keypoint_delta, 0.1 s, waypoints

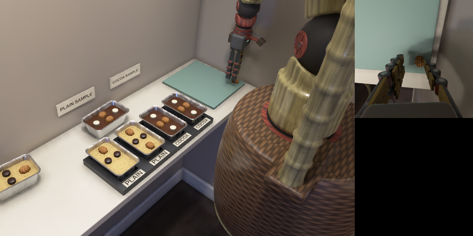R 284 733 1193, -1 100 -1, 52 1 85, 41. Base. Camera 796, 4 64 77, 100 -7 0

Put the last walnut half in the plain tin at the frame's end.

R506502507502501503501499504 B500500500
